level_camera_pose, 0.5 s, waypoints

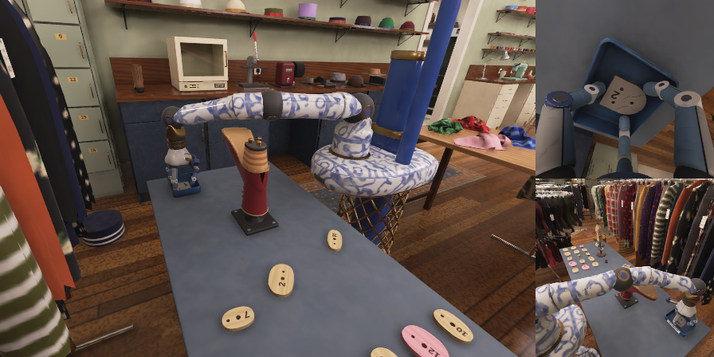R -306 476 857, -1 100 1, -89 0 -46, 63, tips 0 -39 147, 33 19 146, -36 20 147. Base. Camera 1257, 2 46 89, 100 -4 0
R424619464499600501411500454063t500500500i500500500m500500500 B500500500

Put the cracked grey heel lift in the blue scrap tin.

R424596464499600501411500454063i501500501m502499500
